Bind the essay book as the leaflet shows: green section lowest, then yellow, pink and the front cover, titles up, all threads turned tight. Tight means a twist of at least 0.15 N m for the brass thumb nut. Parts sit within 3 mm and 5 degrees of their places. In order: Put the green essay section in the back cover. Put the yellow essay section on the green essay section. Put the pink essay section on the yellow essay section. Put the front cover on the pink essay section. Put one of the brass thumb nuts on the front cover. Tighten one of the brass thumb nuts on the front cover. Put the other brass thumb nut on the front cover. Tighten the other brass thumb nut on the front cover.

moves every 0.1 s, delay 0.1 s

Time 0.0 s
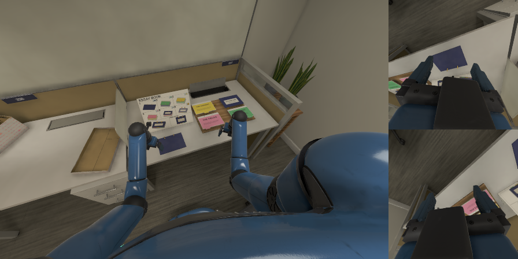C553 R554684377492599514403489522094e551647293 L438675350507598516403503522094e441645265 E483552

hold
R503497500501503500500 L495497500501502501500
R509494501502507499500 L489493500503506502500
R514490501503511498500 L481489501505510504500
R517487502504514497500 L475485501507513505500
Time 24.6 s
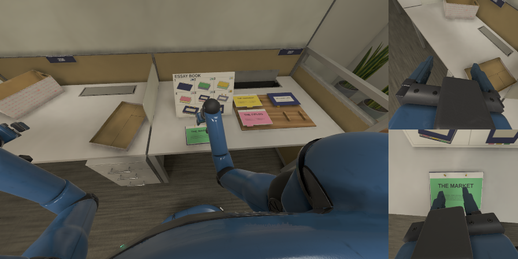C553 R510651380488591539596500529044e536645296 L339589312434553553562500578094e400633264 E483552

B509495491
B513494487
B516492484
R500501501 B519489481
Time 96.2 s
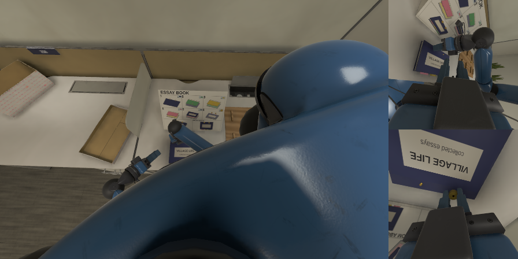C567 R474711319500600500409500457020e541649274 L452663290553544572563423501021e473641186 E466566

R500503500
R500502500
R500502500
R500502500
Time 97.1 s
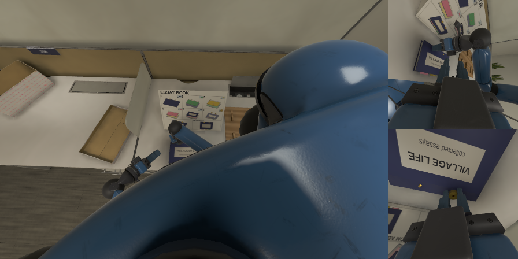C566 R474712319500600500410500457020e540649275 L452663290553544572563423501021e473641187 E466566

R500501500500551500500 L503515499506508510500
R500501500500552500500 L503516499507510511490
R500501500500552500500 L503517499508511512500
R500501500500552500500 L504518499508511513500
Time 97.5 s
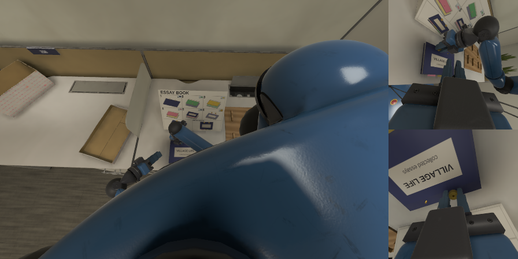C567 R474712319500600500404500527020e540649275 L454669289555546570573433486011e472641187 E466566

R499501500500552500500 L504518498507510513500
R499501500500553500500 L504518498507511513497
R499501500500552500500 L503517498508511512500
R500501500500552500500 L503517498508511512500
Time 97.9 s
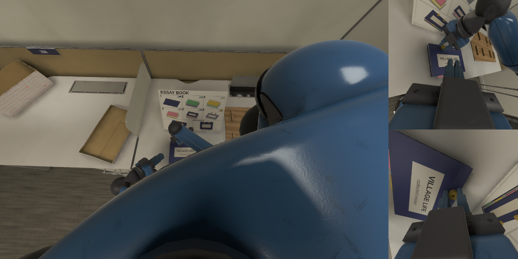C567 R474712319500600500452500588020e540649275 L456678289557549566581451466005e470642187 E466566

R500501500500552500500 L504518498508511512500
R500501500500552500500 L504518498508511512495
R499501500500552500500 L504517498507510512500
R499501501500552500500 L504518498507510512500
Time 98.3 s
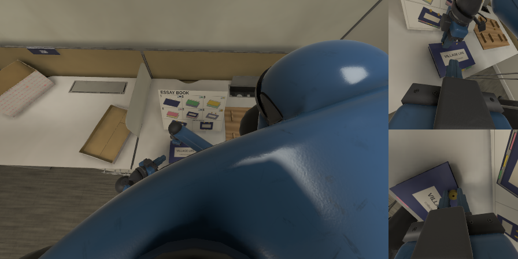C567 R474713319500600500528500596020e541649275 L457686288559552562580472447000e469642187 E466566

R500501501500552500500 L504520498508511512500
R500501501500553500500 L504522500508511512500
R500501501500553500500 L508530505506509509500
R500501501500552500500 L512537510503506506500
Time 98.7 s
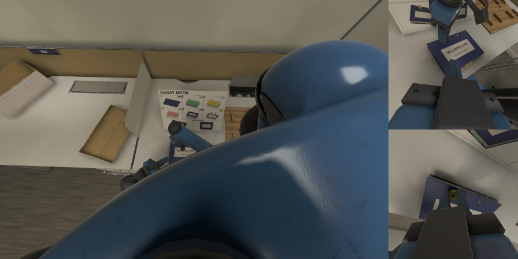C566 R474713319500600500588500547020e540649275 L459694287559555559574494432000e466643187 E466566

R500501501500552500500 L512534510
R500501500500552500500 L509525507500500501500
R500501500500552500500 L505515503
R500501500500552500500 L501507501
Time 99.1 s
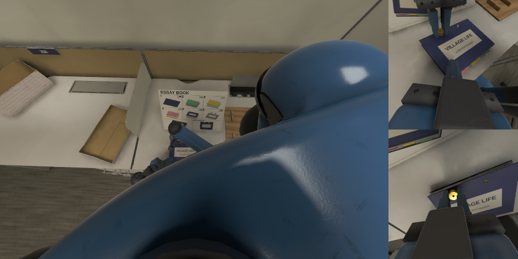C567 R474713319500600500596500471020e540649275 L464709291559557557570500428000e460645190 E466566

R500501500500552500500 L500504500
R500501500500552500500 L500503500
R500501500500552500500 L500502500
R500501500500552500500 L500503500
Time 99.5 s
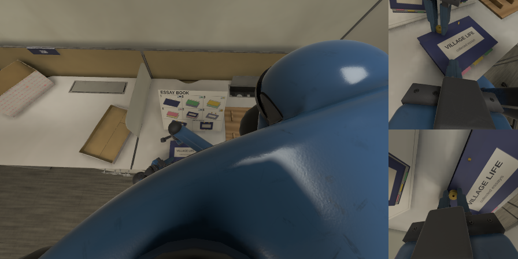C567 R474713319500600500546500411020e540649275 L465711291559557557570500429000e459645191 E466566

R500501500500553500500
R500501500500549500510
R500501500500530500500
R500501500500511500500
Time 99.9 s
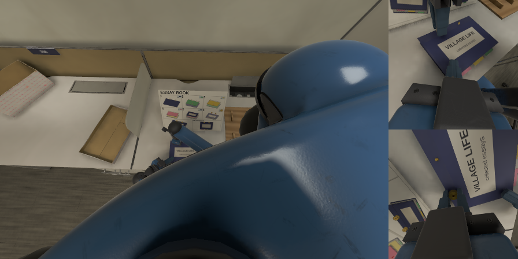C566 R474713319500600500471500404020e540649275 L464711292559557558570500429000e459645191 E466566

hold
hold
hold
hold
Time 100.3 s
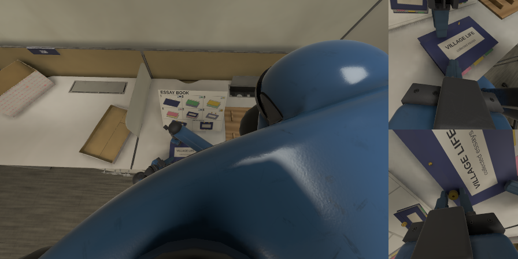C567 R474713319500600500462500407030e540649275 L464711292559556558570500429000e459645191 E466566

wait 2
R500500500500478500500
R500500500500455500500 L500504499
R500500500500448500500
R500499500500448500500
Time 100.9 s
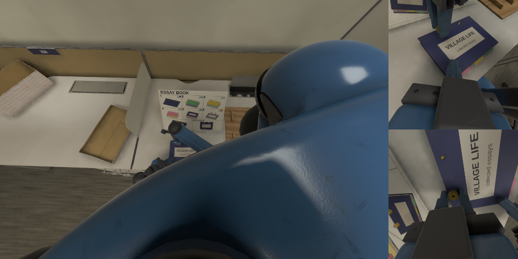C566 R474713319500600500505500400030e540649275 L464711292559556558570500429000e459645191 E466566

R500499501500448500500 L501504499
R500500501500447500500
R499500500500447500500
R500500500500448500500
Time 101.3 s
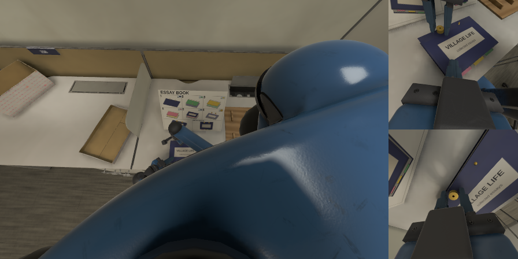C566 R474713319500600500575500434030e540649275 L464711292559556558570500429000e459645191 E466566

R500500500500448500500
R500500500500448500500 L501504499499500501500
R500500500500447500500
R500500501500447500500
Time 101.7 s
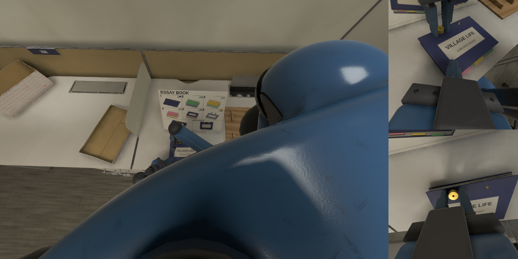C566 R474713319500600500600500509030e540649275 L464711292559556558570501429000e459645191 E466566

R500500501500448500500
R499500500500448499500
R500500500500448499500
R500500500500447500500
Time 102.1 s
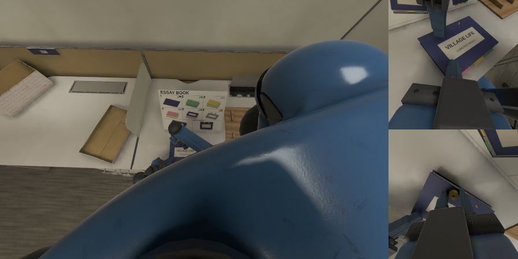C566 R474713319500600500563500578030e540649275 L464711292559556558570501429000e459645191 E466566

R500500500500447500500
R500500501500448500500
R499500501500448500500
R499499500500447500500
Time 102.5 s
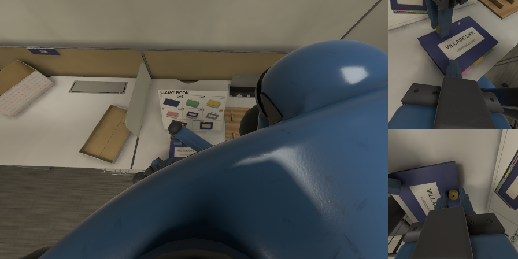C566 R474713319500600500487500599030e540649275 L464711292559556558570501429000e459645191 E466566

R500499500500447500500
R500500500500448500500
R500500500500448500500
R500500500500448500500
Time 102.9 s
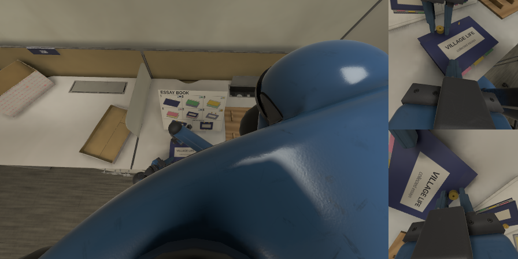C566 R474713319500600500420500560030e540649275 L464711292559556558570501429000e459645191 E466566

R500500501500448500500
R500500501500447500500
R500500500500447500500
R499500500501451500470
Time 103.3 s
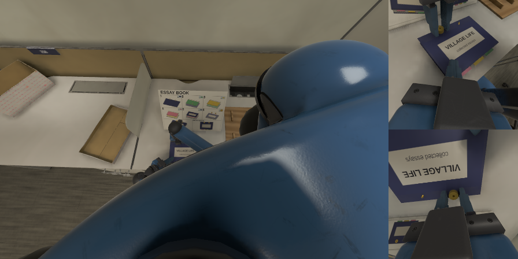C566 R474713319500600500400500493030e540649275 L464711292559556558570501429000e459645191 E466566

R499500500501470500500
R500500500500490500500
hold
hold
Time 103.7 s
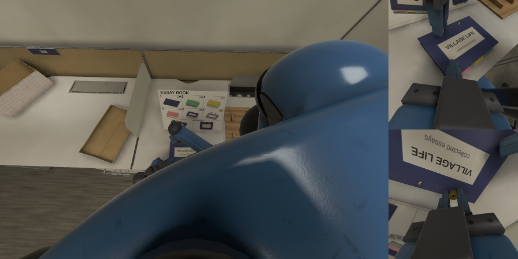C566 R474713319500600501414500448021e540649275 L464711292559556558570501429000e459645191 E466566

hold
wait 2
R500500500500522500500
R500500500500544500500
R500500500500552500500
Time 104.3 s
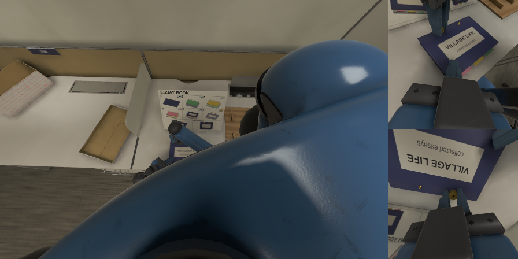C566 R474713319500600501405500470020e540649275 L464711292559556558570501429000e459645191 E466566

R500500500500552500500
R500500500500552500500
R500500500500553500500
R500500500500553500500
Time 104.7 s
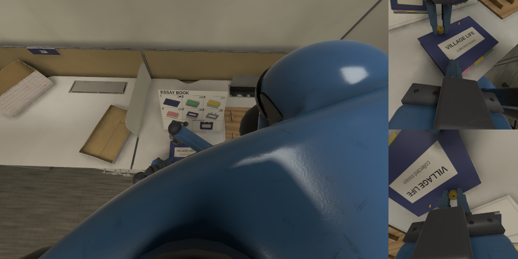C567 R474713319500600501412500547020e540649275 L464711292559556558570501429000e459645191 E466566

R500500500500552500500
R500500500500552500500
R500500500500553500500
R500500500500553500500
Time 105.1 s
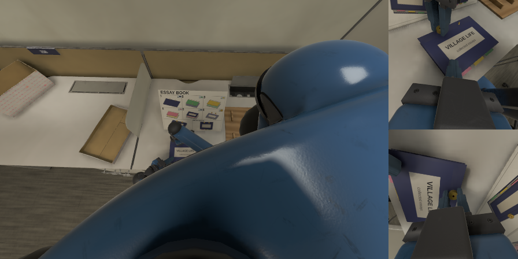C567 R474713319501600500473500596020e540649275 L464711292559556558570501429000e459645191 E466566

R500500500500552500500
R500500500500552500500
R500500500500553500500
R500500500500553500500
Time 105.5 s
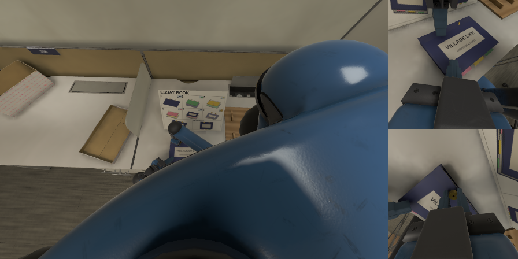C567 R474713319501600500551500586020e540649275 L464711292559556558570501429000e459645191 E466566

R500500500500552500500
R500500500500552500500
R500500500500552500500
R500500500500552500500
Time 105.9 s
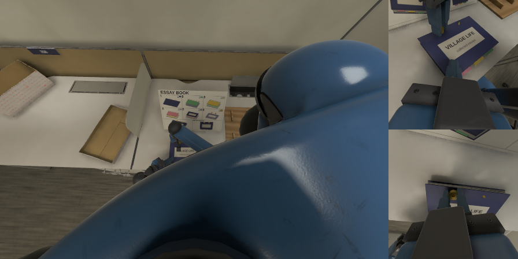C567 R474713319500600499597500523020e540649275 L464711292559556558570501429000e459645191 E466566

R500500500500553500500
R500500500500553500500
R500500500500552500500
R500500500500552500500
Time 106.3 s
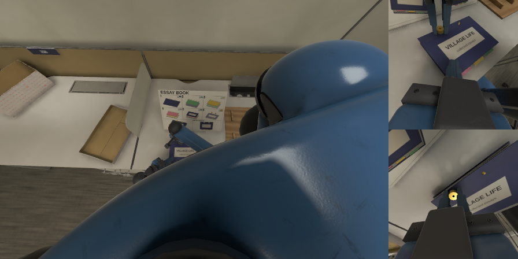C566 R474713319500600500584500446020e540649275 L464711292559556558570501429000e459645191 E466566

R500500500500553500500
R499500500500553500500
R499500500500552500500
R500500500500552500500
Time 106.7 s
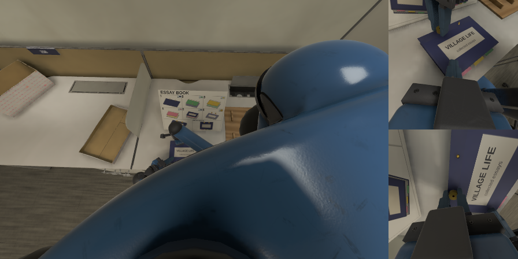C566 R474713319499600500519500402020e540649275 L464711292559556558570501429000e459645191 E466566

R500500500500549500510
R500500500500531500500
hold
hold
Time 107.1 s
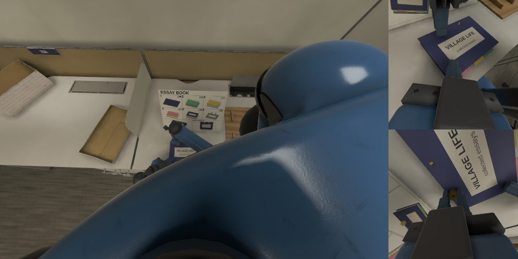C566 R474713319499600500463500407020e541649275 L464711292559556558570501429000e459645191 E466566

R499500500500500500500
hold
R500500501
hold
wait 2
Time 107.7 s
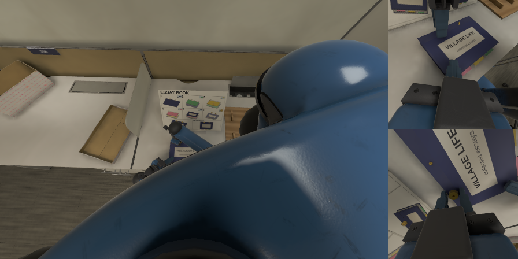C566 R474713319499600500463500407030e541649275 L464711292559556558570501429000e459645191 E466566

R500500500500478499500
R500500500500457499500
R500500500500450500500
R500500501500449500500
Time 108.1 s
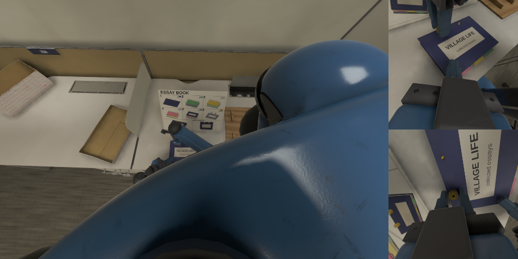C566 R474713319500600500504500400030e540649275 L464711292559556558570501429000e459645191 E466566

R500500501500449500500
R499500500500449500500
R499500500500449500500
R500500500500449500500
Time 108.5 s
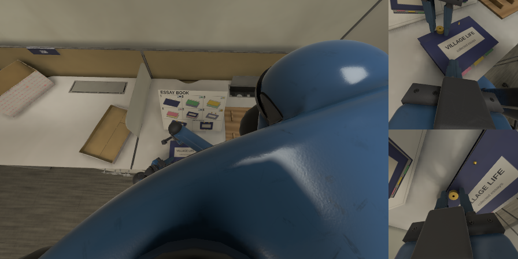C566 R474713319500600500573501432030e540649275 L464711292559556558570501429000e459645191 E466566

R500500500500449500500
R500500500500450499500
R500500501500450499500
R500500501500449500500
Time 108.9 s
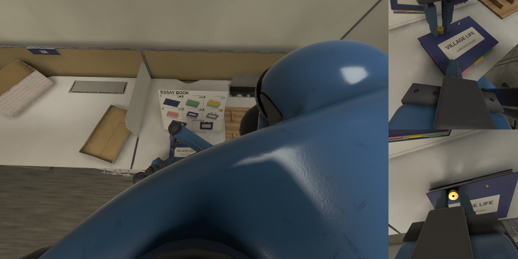C566 R474713319500600500600500503030e540649275 L464711292559556558570501429000e459645191 E466566

R500500500500449500500
R500500500500449500500
R499500500500449500500
R499500500500449500500
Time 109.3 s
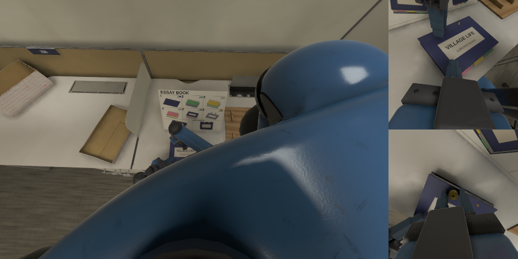C566 R474713319499600500568500573030e541649275 L464711292559556558570501429000e459645191 E466566

R500500500500450500500
R500500501500450500500
R500500501500449500500
R500500500500449499500
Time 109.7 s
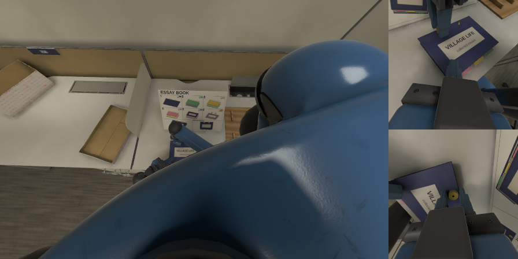C566 R474713319499600500498500600030e540649275 L464711292559556558570501429000e459645191 E466566

R500500500500449499500
R500500500500449500500
R500500501500449501500
R500500501500449500500
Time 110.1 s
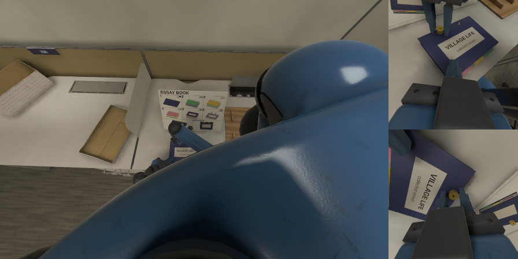C566 R474713319500600500435500576030e540649275 L464711292559556558570501429000e459645191 E466566

R500500500500449500500
R499500500500450500500
R499500500500450500500
R500500501500449500500
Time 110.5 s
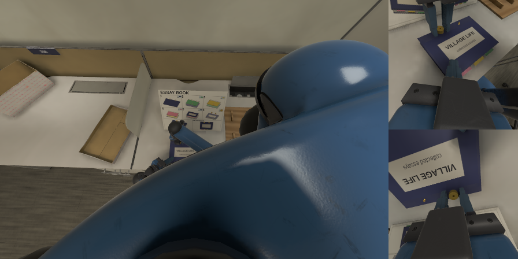C566 R474713319500600500400500499030e540649275 L464711292559556558570501429000e459645191 E466566

R500500501500449500500
R500500500500453500470
R500500500500470500500
hold
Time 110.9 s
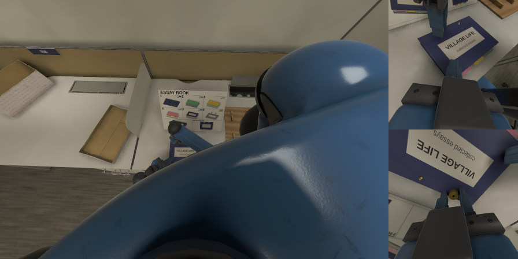C566 R474713319501600500426500433030e540649275 L464711292559556558570501429000e459645191 E466566

hold
R499500500500500500500
hold
hold
hold
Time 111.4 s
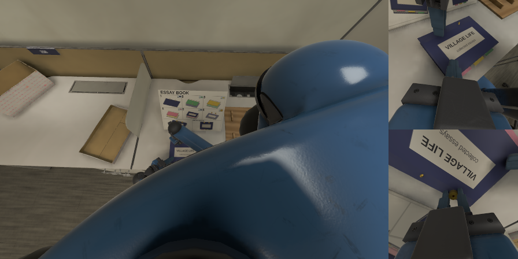C566 R474713319500600500428500430022e540649275 L464711292559556558570501429000e459645191 E466566

hold
R500500501500522500500
R500500501500543500500
R500500500500550500500
R500500500500551500500
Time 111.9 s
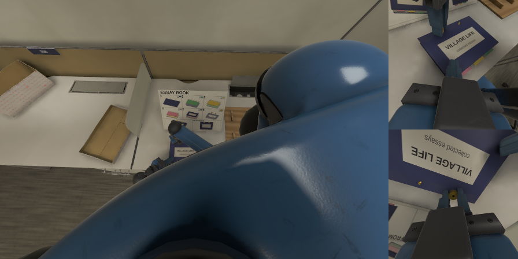C566 R474713319500600500410500457022e540649275 L464711292559556558570501429000e459645191 E466566

R500500500500551500500
R500500500500551500500
R499500500500551500500
R499500500500551500500
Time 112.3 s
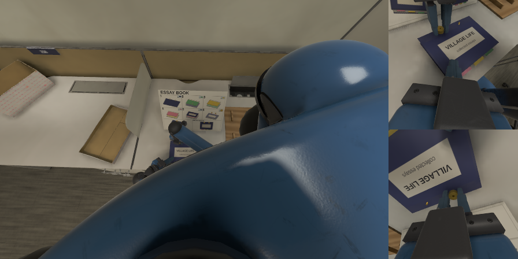C567 R474713319500600499406500533022e540649275 L464711292559556558570501429000e459645191 E466566

R499500500500551500500
R499500501500551500500
R499500501500551500500
R499500501500551500500
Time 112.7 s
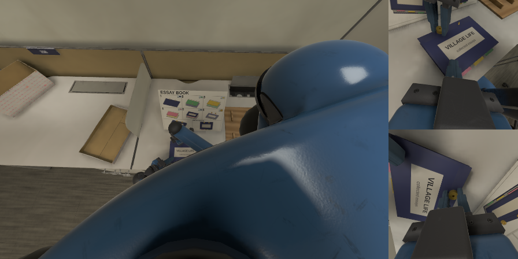C566 R474713319500600500456500590022e540649275 L464711292559556558570501429000e459645191 E466566

R499500501500551500500 L500504499
R499500501500551500500
R499500501500551500500
R499500501500551500500
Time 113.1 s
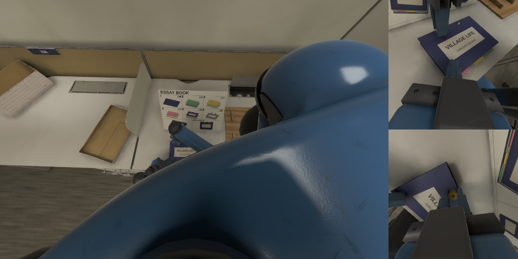C566 R474713319500600500532500595022e540649275 L464711292559556558570501429000e459645191 E466566

R499500501500551500500
R500500501500551500500
R500500501500551500500
R500500501500550500500
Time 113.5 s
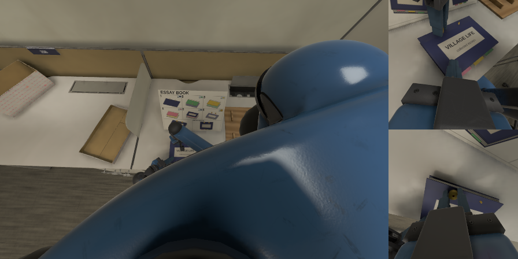C566 R474713319500600500590500544022e540649275 L464711292559556558570501429000e459645191 E466566

R500500501500551500500
R500500501500551500500
R500500501500551500500
R500500501500551500500
